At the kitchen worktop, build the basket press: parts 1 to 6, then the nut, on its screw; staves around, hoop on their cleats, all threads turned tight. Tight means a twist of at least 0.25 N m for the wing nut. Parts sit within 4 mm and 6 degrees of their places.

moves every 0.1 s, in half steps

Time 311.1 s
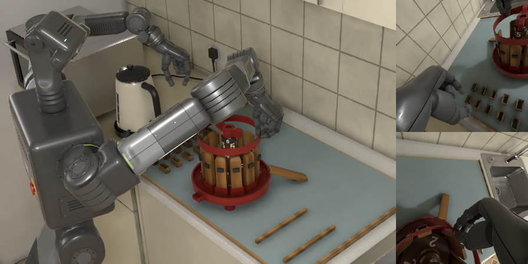C532 R526747631470595503595530487000t515540624i524552625m506553625r490543556l478542550e498675557 L467739698500598483400500501012t515472624i515434626m506457574r490460566l478461560e366699714

R498510499501498502500
R498518499
R500520500
R498520499e510524503
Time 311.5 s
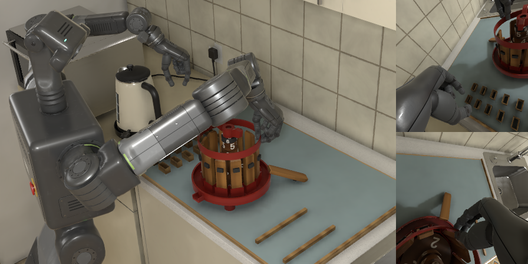C532 R526751632470595503595530488000t515540624i524552625m506553625r490543556l478542550e499677557 L468739698500598482400500501012t515472624i515434626m506457574r490460566l478461560e366699714

R499518498e512528501
R499520496e511526499
R499520496
R497520497
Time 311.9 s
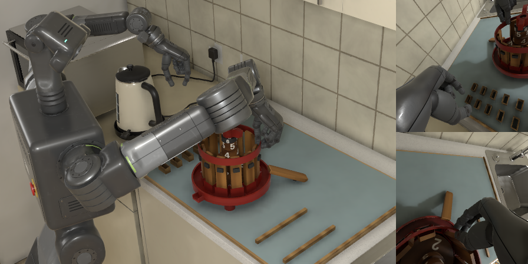C532 R526756632470595503595530488000t515540624i523552625m506553625r490543556l478542550e501681557 L468739698500598483400500501012t515472624i515434626m506457574r490460566l478461560e366699714

R499520498
R499514498
hold
R499498498
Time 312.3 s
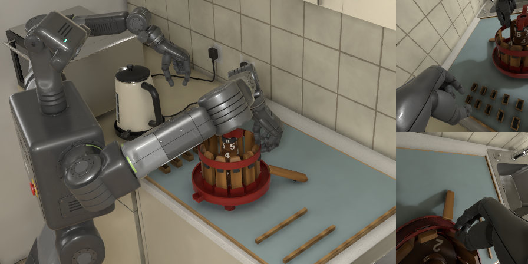C532 R526758632470595503595530488000t515540624i524552625m506553625r490543556l478542550e502683557 L468739698500598483400500501012t515472624i515434626m506457574r490460566l478461560e366699714

hold
hold
R499498496500500500500t503522491i497489495m499490495
Rt500501500i500499500m500499500
Rt500499500i500501500m500501500
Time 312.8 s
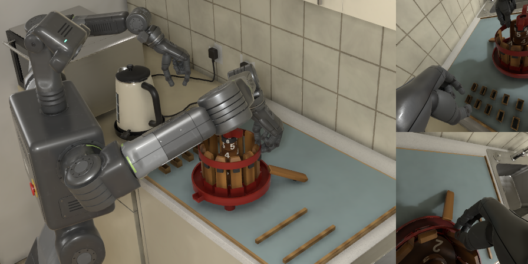C532 R526758632471596503595529488000t515539624i523553626m505553625r490543556l478542550e501683558 L467739698500598482400500501012t515472624i515434626m506457574r490460566l478461560e366699714

Rt500499500i500501500m501502500
Rt500499499i500502499m500502499
Rt500498500i500503500m500503500
Rt500496500i500507500m500505501r500498503l500498503
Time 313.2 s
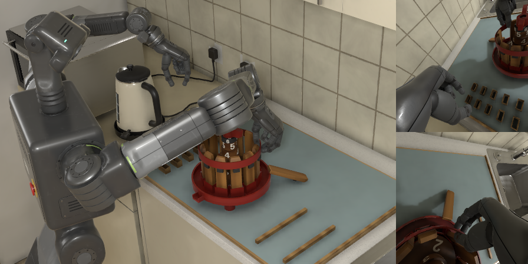C532 R526758632470595503595530488004t515537624i524555625m506556624r490543556l478542550e502683558 L467739698500598482400500501012t515472624i515434626m506457574r490460566l478461560e366699714

Rt500495500i500505500m500504501r500499503l500499503
Rt500495500r500498506l501498506
Rm500501500r500500504l500499503
R499488498r500500502l501498503
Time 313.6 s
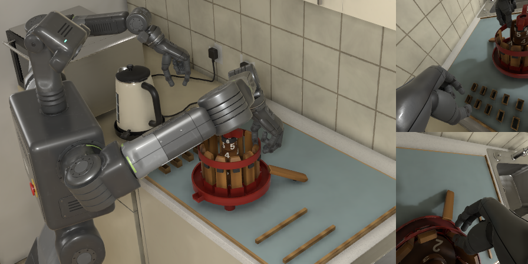C532 R526758632470595503595530488013t516532624i524560625m506560625r490541562l478540556e502683558 L467739698500598483400500501012t515472624i515434626m506457574r490460566l478461560e366699714

R499472498t499498500r500500502l501499503
R499458498t499499500r500500502
R499454498t499500500r500500502
R499462498t500502500r500500502l500500501
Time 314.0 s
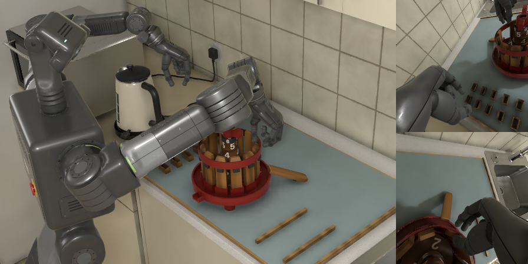C532 R526752632470595503595530488014t515531624i524560625m506560625r490541564l479539559e501680557 L467739698500598483400500501012t515472624i515434626m506457574r490460566l478461560e366699714

Rt500503500
Rr500499501
R499498496r500499501
hold
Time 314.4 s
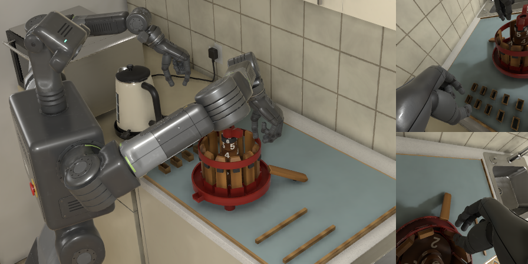C532 R526750632470595503595530488011t515533624i524560625m506560625r490540566l479539559e500679557 L468739698500598482400500501012t515472624i515434626m506457574r490460566l478461560e366699714

R500496494t500497500i500503500m500504500
R505488476501498498500t500491500i500509500m500509500
R513478454500498494500t500486500i500514500m500514500
R523466425499496489500t500483500i500517500m500517500
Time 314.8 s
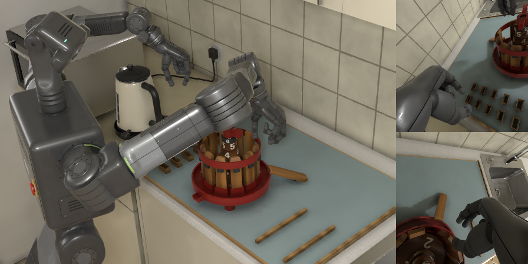C532 R528747626473596502595528489034t515523624i524571625m506571625r490540566l479539559e501678552 L467739698500598482400500501012t515472624i515434626m506457574r490460566l478461560e366699714

R527460410500496485500t500484500i500516500m500516500
R529458402500494485500i500510500
R530458400498494485500e489468412
R529456402498496485500
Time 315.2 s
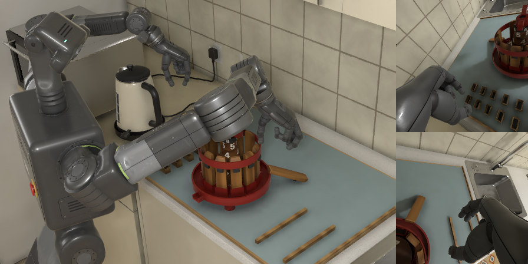C532 R535739607483598501598517493059t515510624i524584625m506584625r490540566l479539559e500672535 L468739697500598483400500501012t515472624i515434626m506457574r490460566l478461560e366699714

R529456402498496485500
R529456402500496485500
R532458401500494485500
R530462400500494485500
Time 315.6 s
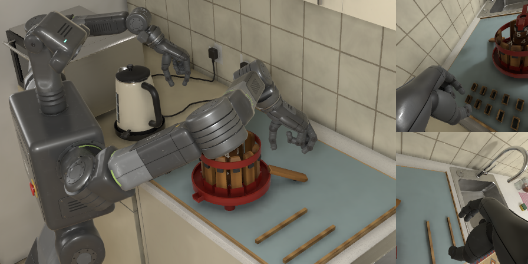C532 R542731588493600501600507496060t515509624i524584625m506584625r490540566l479539559e497669516 L467739698500598482400500501012t515472624i515434626m506457574r490460566l478461560e366699714

R528472406499496487500e475504418
R523494425499496489500
R514514448500498492500
R505518474e501522475
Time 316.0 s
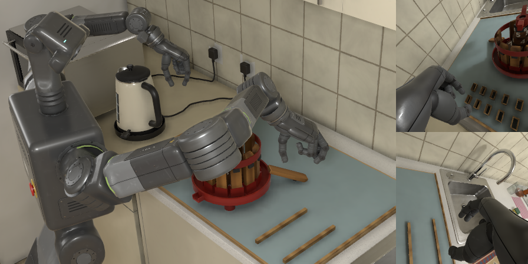C532 R546731575500600501600500498060t515509624i524584625m506584625r490540566l479539559e493671502 L467739697500598483400500501012t515472624i515434626m506457574r490460566l478461560e366699714

R502508492
hold
hold
R499498498
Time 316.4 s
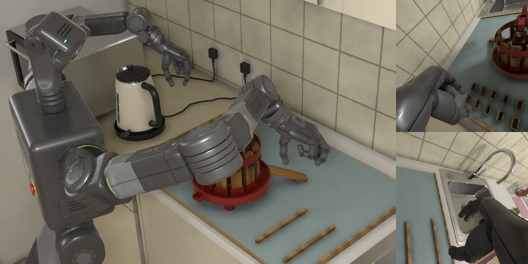C532 R546731575500600501600500498060t515509624i524584625m506584625r490540566l479539559e494673501 L467739698500598482400500501012t515472624i515434626m506457574r490460566l478461560e366699714

B501497495
B505488481
B509477462
R507502491500500500500 B512467447
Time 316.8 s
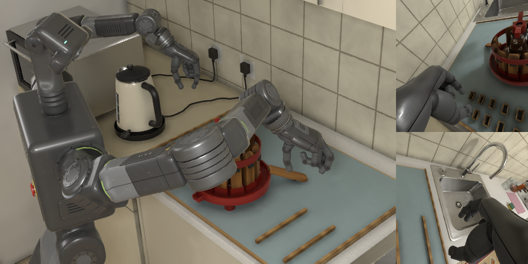C532 R549731562500600500600500491060t515509624i524584625m506584625r490540566l479539559e493673493 L478739690499598482400501508012t515472624i515434626m506457574r490460566l478461560e376699713

B514463441
B513464445
B510473458
B505486477
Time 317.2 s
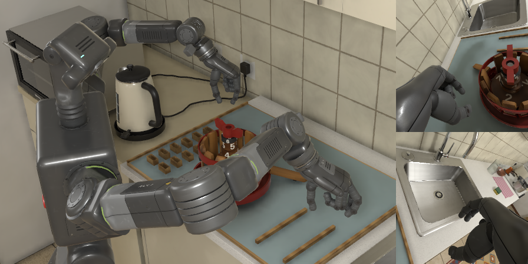C532 R556733527499600501597501477060t515509624i524584625m506584625r490540566l479539559e488673469 L505739664495599484402499522012t515472624i515434626m506457574r490460566l478461560e406699705

hold
R487490517
hold
hold
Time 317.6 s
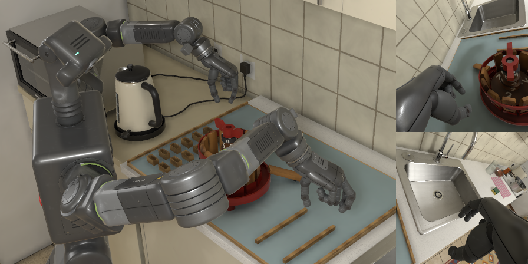C532 R553731531500600500597499477060t515509624i524584625m506584625r490540566l479539559e487672469 L502739668496598482402500522012t515472624i515434626m506457574r490460566l478461560e407700704

hold
hold
hold
hold
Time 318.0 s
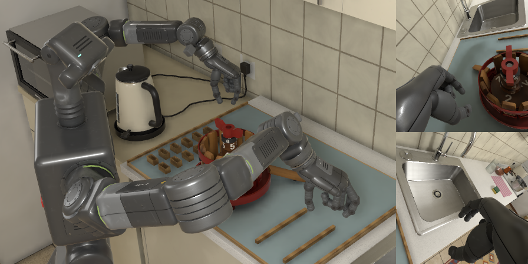C532 R555732529500600500597500477060t515509624i524584625m506584625r490540566l479539559e487673468 L504739665496599483402500522012t515472624i515434626m506457574r490460566l478461560e408699704

hold
hold
L506500493502490499500t500504500i500496500
L516502486504480499500t500510500i500491500
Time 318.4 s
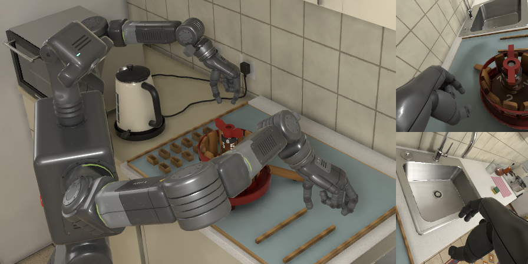C532 R554731530500600500597500477060t515509624i524584625m506584625r490540566l479539559e487673468 L504739666497599484402500518015t515474624i515432626m506457574r490460566l478461560e408699704

L525504478506468500500i500491500
L527506476506462500500
L529506477506460500500
L529506477508460500500
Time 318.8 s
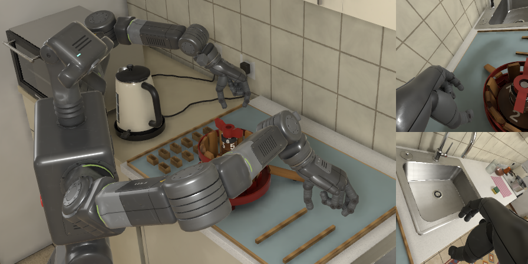C532 R555731529500600500597500477060t515509624i524584625m506584625r490540566l479539559e487673468 L510741662501599488400500493027t515482624i515424626m506457574r490460566l478461560e414695703

L529506477508460500500e556474486
L529506477508460500500e559470483
L529508477506458502500e564468478
L531506478506458502500
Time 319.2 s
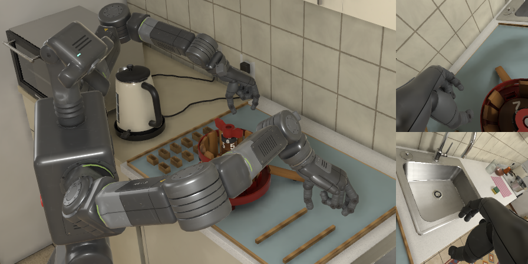C532 R555731529500600500597500477060t515509624i524584625m506584625r490540566l479539559e487673468 L516743658502600493406500465027t515482624i515424626m506457574r490460566l478461560e426688700

L531506478506458502500
L531506478508460502500
L529506477507460504500
L529506477505460504500
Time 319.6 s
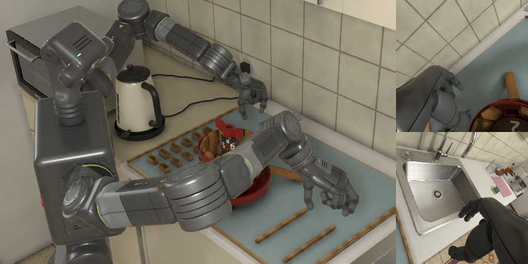C532 R555732529500600500597500477060t515509624i524584625m506584625r490540566l479539559e487673468 L523744654501600498419500441027t515482624i515424626m506457574r490460566l478461560e441682692

L529508477505460504500e573474446
L529510479505460505500
L529514479505460505500
L531518479505458505500
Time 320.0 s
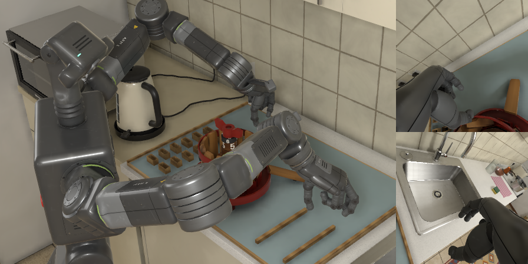C532 R555732529500600500597500477060t515509624i524584625m506584625r490540566l479539559e487673468 L529747650498600501439500421027t515482624i515424626m506457574r490460566l478461560e455679682

L531524479505460505500
L531528479505460505500
L531536479502460507500
L531542479502460507500e562528432
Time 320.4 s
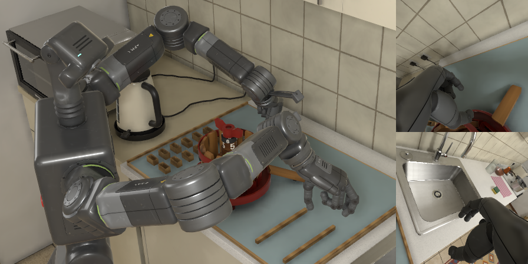C532 R555732529500600500597500477060t515509624i524584625m506584625r490540566l479539559e487673468 L536754645492600502464499407027t515482624i515424626m506457574r490460566l478461560e469682669

L530546481502460507500e556534433
L530548481503460505500
L530552481502460507500
L530550481500460506500
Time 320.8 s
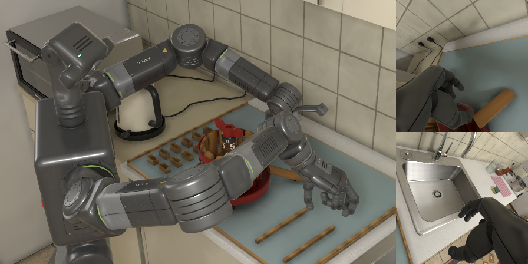C532 R555732529500600500597500477060t515509624i524584625m506584625r490540566l479539559e487673468 L542764641487599501491500400027t515482624i515424626m506457574r490460566l478461560e480690656

L530556481500460506500
L530562483500462506500
L520564487501470504500
L512558493499480502500
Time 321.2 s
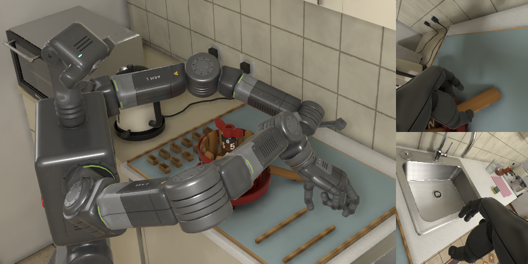C532 R555732529500600500597500477060t515509624i524584625m506584625r490540566l479539559e487673468 L548776638483598497515500401027t515482624i515424626m506457574r490460566l478461560e488705641

L504536499500490500500
hold
hold
hold
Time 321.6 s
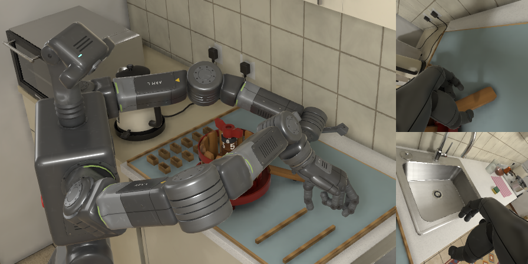C532 R555732529500600500597500477060t515509624i524584625m506584625r490540566l479539559e487673468 L548779638483598497517500401027t515482624i515424626m506457574r490460566l478461560e488709638

hold
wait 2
L499498504
hold
L497500503
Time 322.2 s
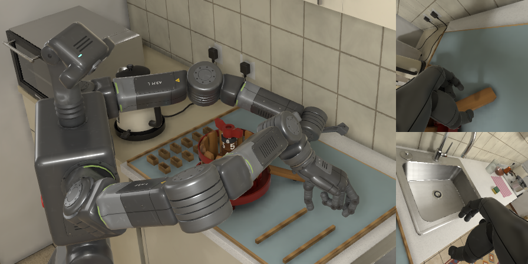C532 R555732529500600500597500477060t515509624i524584625m506584625r490540566l479539559e487673468 L549779638483598497517500401027t515482624i515424626m506457574r490460566l478461560e488710638

hold
hold
hold
L498514499
L500528500502500501500
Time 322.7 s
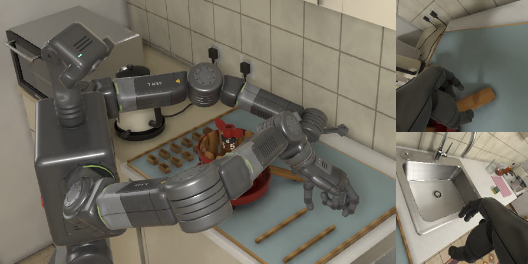C532 R555732529500600500597500477060t515509624i524584625m506584625r490540566l479539559e487673468 L549781638483598497517500401027t515482624i515424626m506457574r490460566l478461560e489710638

L499538498
L498532499
L498520501
L497506503
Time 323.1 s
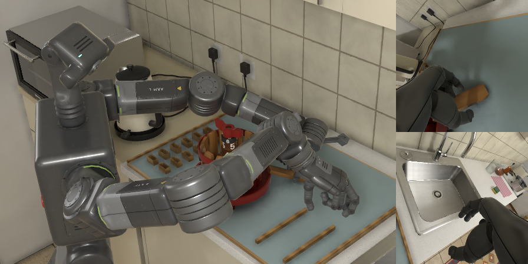C532 R555732529500600500597500477060t515509624i524584625m506584625r490540566l479539559e487673468 L549787638482598498517501401027t515482624i515424626m506457574r490460566l478461560e489716635

hold
hold
hold
L498498501t500495500i500505500
hold
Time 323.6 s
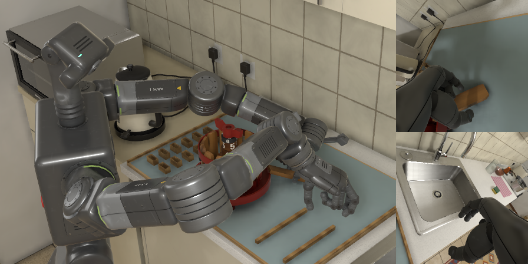C532 R555732529500600500597500477060t515509624i524584625m506584625r490540566l479539559e487673468 L549787638482598498517501401026t515481624i515425626m506457574r490460566l478461560e489716635

Lt500495500i500505500
Lt500496500i500506500
Lt500497500i500506500
Lt500497500i500506499
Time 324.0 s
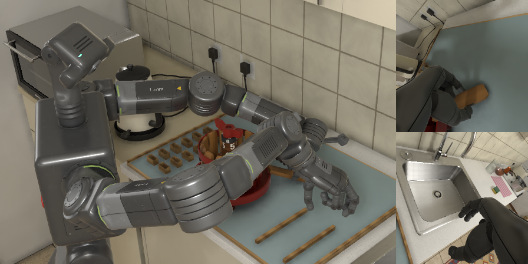C532 R555732529500600500597500477060t515509624i524584625m506584625r490540566l479539559e487673468 L549787638482598498517501401016t515476624i516432626m506457574r490460566l478461560e489716635

Lt500497500i500506499
Lt500495499i500507498
Lt501484496i502516495m500500497r500500498l501499498
Lt502474492i504525491r500500497
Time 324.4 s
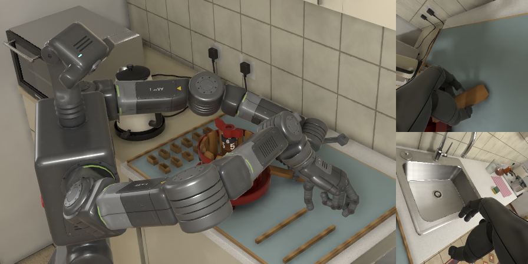C532 R555732529500600500597500477060t515509624i524584625m506584625r490540566l479539559e487673468 L549787638482598498517501401014t515475624i515434625m506457573r490460565l478461559e489716635

Lt503472490i505526490m501500497r500500497l501499497
Lt503472490i504526490m500500497r500500497
L498488501500502500500m500500497r500500497l501500498
L498470501500504500500t506474491i499527489m500500497r500500497l500500498e501476502
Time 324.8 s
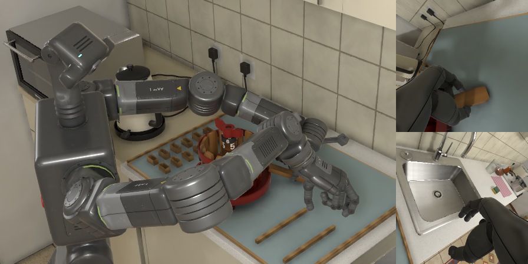C532 R555732529500600500597500477060t515509624i524584625m506584625r490540566l479539559e487673468 L549787638482598498517501401012t513473624i515435625m506457569r490460561l479460556e489715635

L499454498501510498500m500500497r500500497l500500498e498460514
L502448494500518494500e497448524
L502458492500528492500m500500497r500499497l500499498
L503470490498534491500
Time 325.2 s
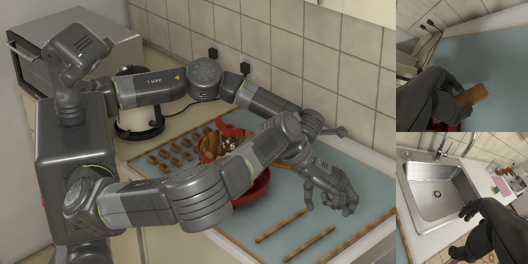C532 R555732529500600500597500477060t515509624i524584625m506584625r490540566l479539559e487673468 L550778637486599500505501400013t517474624i515435625m506457566r490460558l479460553e488706640

L501484488498538491500e489478540
L503490488499540489500t501473490m500499498r500499499l500499498e491488539
L505494489499538489500
L505496489496538491500e487496538
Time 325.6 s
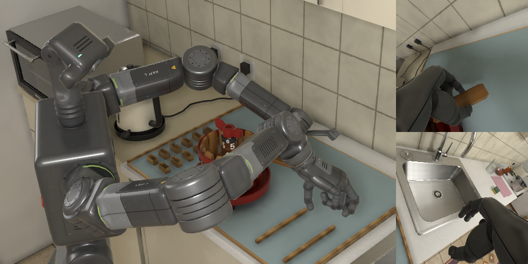C532 R555732529500600500597500477060t515509624i524584625m506584625r490540566l479539559e487673468 L551776634492600503479501402013t516473624i515435625m506456563r490458557l478458551e486702647

L505494489494540490500r499499499e486498542
L505494489494540490500e484500543
L505494491494538490500e483494539
L503496490494538490500e484492535
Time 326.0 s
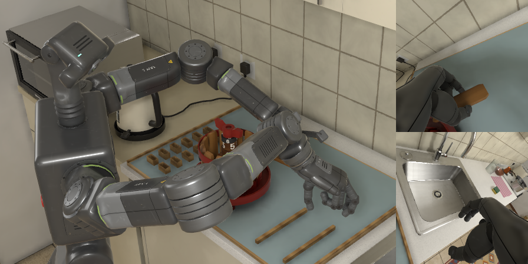C532 R555732529500600500597500477060t515509624i524584625m506584625r490540566l479539559e487673468 L553776632499600501453500412013t515473624i515435625m506456563r489458556l478458551e482701656

L505494491494538490500
L505494489494540490500
L505494491492540492500
L505496491491540493500
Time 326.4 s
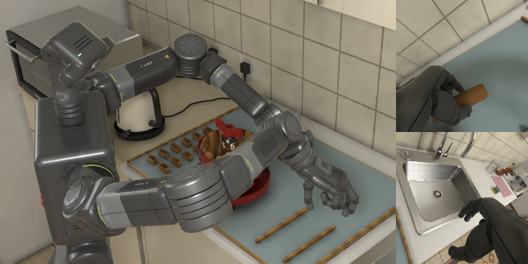C532 R555732529500600500597500477060t515509624i524584625m506584625r490540566l479539559e487673468 L555775629505600496431501428013t515473624i515435625m506456563r489457556l478458551e479700663

L507494491491538493500
L507496490491538493500e482500528
L505494489491540493500e482502528
L505494491491540495500e482506528
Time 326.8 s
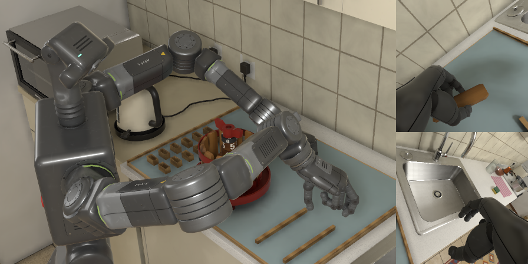C532 R555732529500600500597500477060t515509624i524584625m506584625r490540566l479539559e487673468 L556775627507599489414500449013t515473624i515435625m506456563r489457556l478458551e475700669

L507492490489540495500e482506526
L507496491489538495500
L507496491489538495500
L507496490488538497500
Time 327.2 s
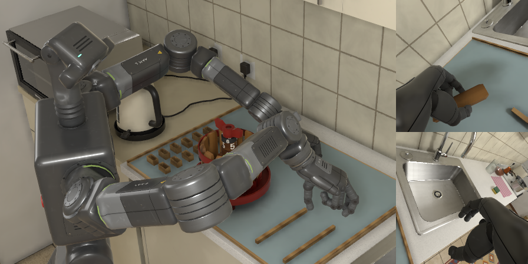C532 R555732529500600500597500477060t515509624i524584625m506584625r490540566l479539559e487673468 L558774624506598480404500474013t515473624i515435625m506456563r489457556l478458551e472702674

L509494490490540499500
L509494490490540499500
L509494490490538499500
L507496490490538499500
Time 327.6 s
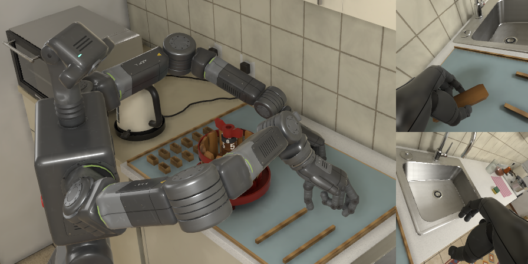C532 R555732529500600500597500477060t515509624i524584625m506584625r490540566l479539559e487673468 L560773622500596472400500500013t515473624i515435625m506456563r489457556l478458551e471705675

L507498490490540499500
L509504490489540501500
L507516491491536502500
L505530491491530502500
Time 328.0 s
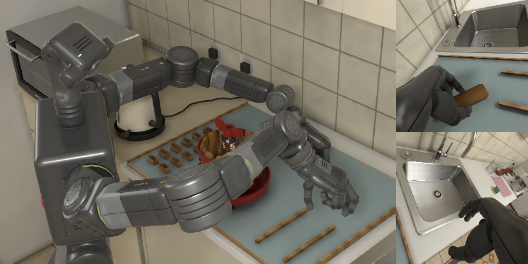C532 R555732529500600500597500477060t515509624i524584625m506584625r490540566l479539559e487673468 L562774619491594467403500526013t515473624i515435625m506456563r489457556l478458551e472715673

L500530494496520501500
L499518496
L498502499
hold
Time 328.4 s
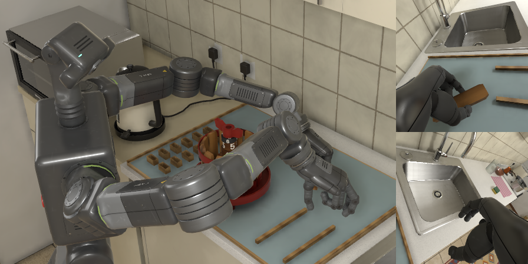C532 R555732529500600500597500477060t515509624i524584625m506584625r490540566l479539559e487673468 L562779618487593466406500535013t515473624i515435625m506456563r489457556l478458551e474721671

hold
L498506501
L498516501
L498522499e507508491
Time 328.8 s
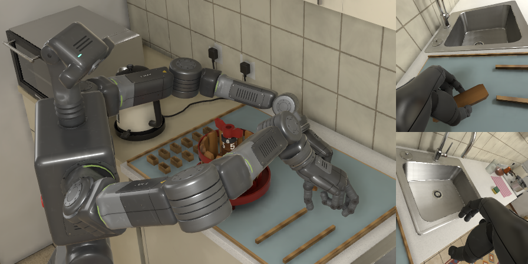C532 R555732529500600500597500477060t515509624i524584625m506584625r490540566l479539559e487673468 L562780619488593466406500534013t515473624i515435625m506456563r489457556l478458551e474722670

L498522499
L498522499
L498522499
L498520499
